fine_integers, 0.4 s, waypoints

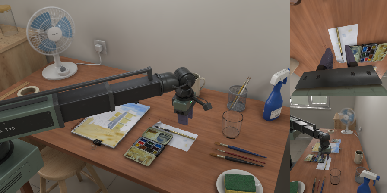R 579 -477 100, 0 -4 -100, -100 2 0, 35. Camera -287 -833 839, 71 44 -56, 49 -87 -6
57931,-47684,9968,21797,-22188,459,3520

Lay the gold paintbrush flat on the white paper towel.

57916,-47684,13534,21809,-22199,438,3520
